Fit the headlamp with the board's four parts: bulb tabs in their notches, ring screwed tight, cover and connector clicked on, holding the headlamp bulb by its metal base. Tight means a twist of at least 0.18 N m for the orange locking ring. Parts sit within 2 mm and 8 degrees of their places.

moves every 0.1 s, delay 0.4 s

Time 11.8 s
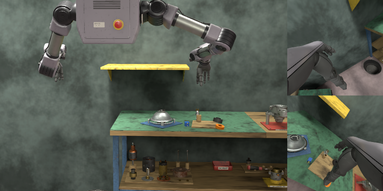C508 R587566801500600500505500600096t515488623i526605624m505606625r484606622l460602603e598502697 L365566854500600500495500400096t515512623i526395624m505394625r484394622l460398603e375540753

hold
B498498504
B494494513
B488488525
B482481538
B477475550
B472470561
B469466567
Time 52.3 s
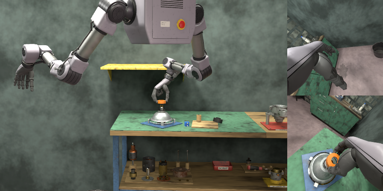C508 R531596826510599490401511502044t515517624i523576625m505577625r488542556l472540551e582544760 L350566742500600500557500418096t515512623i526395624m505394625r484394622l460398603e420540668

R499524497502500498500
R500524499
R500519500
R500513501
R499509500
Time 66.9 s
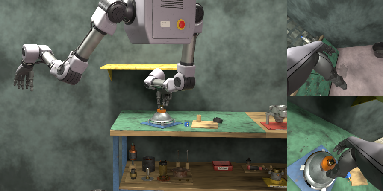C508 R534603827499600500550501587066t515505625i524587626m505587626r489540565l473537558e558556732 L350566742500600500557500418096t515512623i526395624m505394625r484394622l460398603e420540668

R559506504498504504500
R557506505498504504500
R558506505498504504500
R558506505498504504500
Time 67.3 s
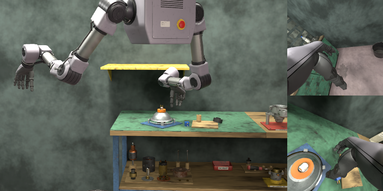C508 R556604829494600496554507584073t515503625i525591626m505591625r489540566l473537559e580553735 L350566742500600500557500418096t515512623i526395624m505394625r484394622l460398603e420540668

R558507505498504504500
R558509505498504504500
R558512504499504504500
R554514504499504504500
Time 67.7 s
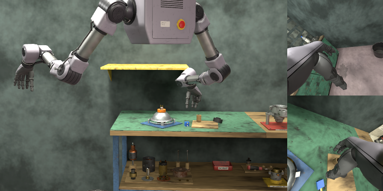C508 R580606831487599494558513580073t515503625i525591626m505591625r489540566l473537559e605542739 L350566742500600500557500418096t515512623i526395624m505394625r484394622l460398603e420540668

R549515504499504504500
R541513504499503503500
R529510502
R517506501500501500500
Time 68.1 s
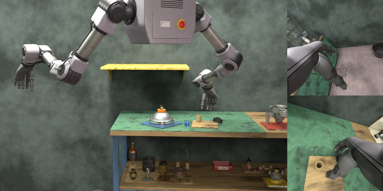C508 R604610833481598492562519576073t515503625i525591626m505591625r489540566l473537559e621529744 L350566742500600500557500418096t515512623i526395624m505394625r484394622l460398603e420540668

R508503500500501500500
R504502501
hold
hold
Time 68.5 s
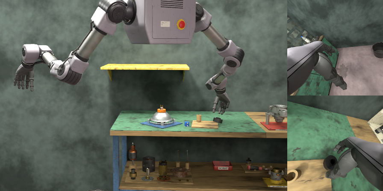C508 R622616835476597491564523574073t515503625i525591626m505591625r489540566l473537559e623525747 L350566742500600500557500418096t515512623i526395624m505394625r484394622l460398603e420540668

R500500499
hold
hold
hold
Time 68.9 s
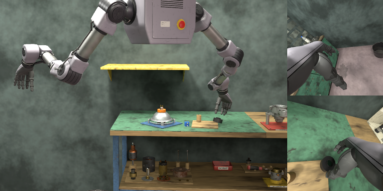C508 R624617835475596491564523573073t515503625i525591626m505591625r489540566l473537559e622526748 L350566742500600500557500418096t515512623i526395624m505394625r484394622l460398603e420540668

R499507499501500501500
R498515498502500502500
R496520497
R495520498501500500500m500498500
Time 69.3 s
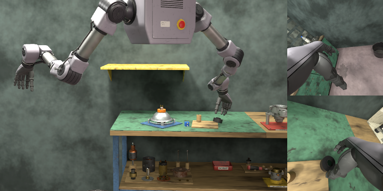C508 R624617835475597491564523573073t515503625i525591626m505591625r489540566l473537559e622525747 L350566742500600500557500418096t515512623i526395624m505394625r484394622l460398603e420540668

R495517499t500503500i500497500m500495500
R496512499
Rt500503500m500495500
R500502500t500503500i500497500m500495500
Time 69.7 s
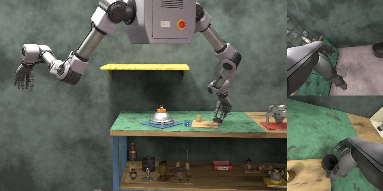C508 R623623834474596493564523573073t515503625i525591626m505591625r489540566l473537559e619529747 L350566742500600500557500418096t515512623i526395624m505394625r484394622l460398603e420540668

Rt500503500m500495500
R500500500t500503500i500497500m500495500
Rt500503500i500497500m500495500
Rt500503500i500497500m500495500
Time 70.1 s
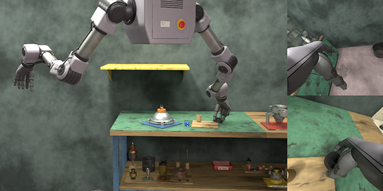C508 R622627834474596493564523574066t515505625i524588626m505586626r489540566l473537559e614534747 L350566742500600500557500418096t515512623i526395624m505394625r484394622l460398603e420540668

Rt500503500i500497500m500495500
Rt500499500i500496500m500500499
Ri500496500
Ri500496500
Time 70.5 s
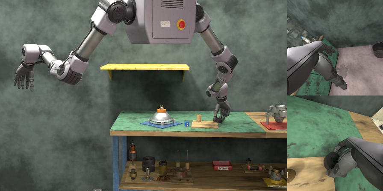C508 R622627834474596493564522574058t515509625i524584626m505580626r489540566l473537559e613534747 L350566742500600500557500418096t515512623i526395624m505394625r484394622l460398603e420540668

Ri500495499
Ri499495500
Ri500499500
Rt501522498i499491499m500491499r500501499l500500499
Rt503544490i498481495m500481495r500500497l500500498
